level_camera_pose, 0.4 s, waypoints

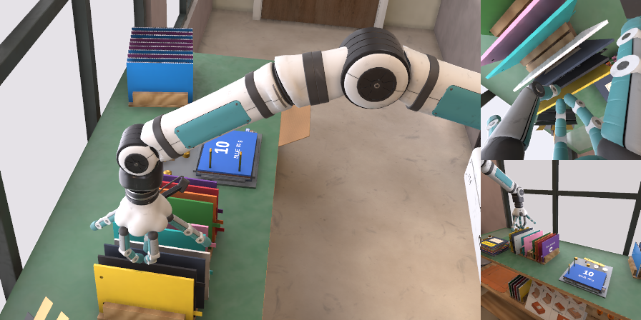R -133 894 849, 0 100 1, -15 1 -99, 12, tips 0 -14 146, 113 -36 129, 8 11 146, -9 11 146, -113 -37 129. Base. Camera 1076, 4 61 79, 100 -6 0
R467724462500600501485501401012t500500500i500500500m500500500r500500500l500500500 B500500500

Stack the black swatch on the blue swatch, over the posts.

R467732462500600500485500401012
